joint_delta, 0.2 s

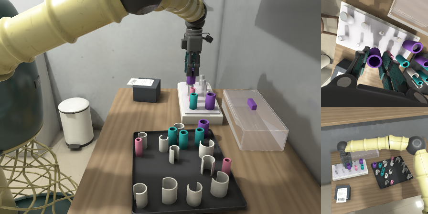R joints 115 14 65 85 117 75 -113, 790 82 168, 0 1 -100, -10 -100 -1, 35. Torso joints 555. Base. Camera 488 -894 526, 15 87 -47, 99 -17 0

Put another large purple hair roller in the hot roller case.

R499500499500499499500490
